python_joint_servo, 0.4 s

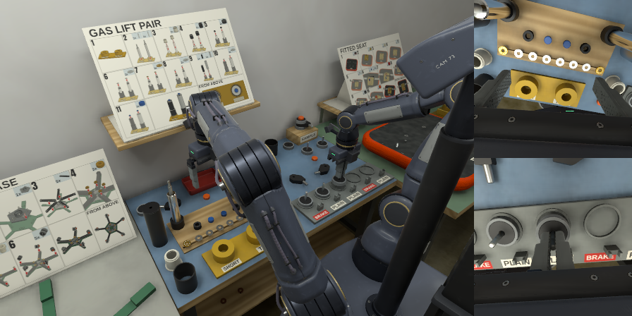R joints -1 -3 -4 122 -23 61 15, 317 -279 829, 0 0 -100, -12 -99 0, 7. L joints -20 22 -1 76 -19 89 20, 474 161 963, 0 0 -100, 0 -100 0, 110. Torso joints 333. Base. Camera -136 539 1507, 65 -51 -56, -63 -77 -4
right.servo_j([-0.012, -0.050, -0.067, 2.132, -0.405, 1.071, 0.263])
right.gripper.move(0.007)
left.servo_j([-0.343, 0.388, -0.018, 1.320, -0.324, 1.552, 0.352])
left.gripper.move(0.110)
torso.move(0.333)
base.move(0.000, 0.000, 0.000)

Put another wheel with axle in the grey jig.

right.servo_j([-0.010, -0.041, -0.068, 2.139, -0.406, 1.059, 0.267])
right.gripper.move(0.000)
